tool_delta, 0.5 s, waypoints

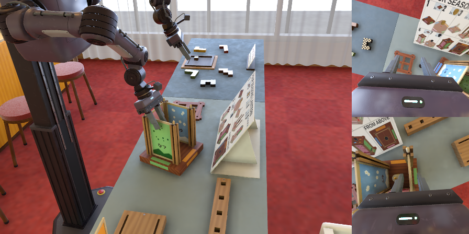R -101 689 1041, 38 89 -24, -52 0 -85, 36. L 23 560 1411, 50 87 -2, -3 0 -100, 58. Base. Camera 1694, -3 54 84, 100 6 0

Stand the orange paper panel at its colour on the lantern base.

R531516451499500501500 L500500500 B500500500
